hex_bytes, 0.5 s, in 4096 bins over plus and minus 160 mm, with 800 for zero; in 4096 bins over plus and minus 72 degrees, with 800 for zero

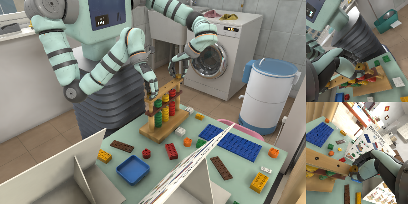R -20 389 641, 0 100 0, 48 0 -88, 19, tips 14 23 104, 20 54 105, 5 55 106. L 98 389 789, 0 100 0, 93 0 -36, 19, tips 13 -23 104, 21 -54 106, 5 -55 105. Base. Camera 1320, -1 55 83, 100 3 0

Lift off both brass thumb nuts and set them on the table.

7F87FE8028047FC285F607F88367E87F97E57F78057F07F47FD7FE8027FC805282F498047D07EC7FB8197F580680D7FC800800800
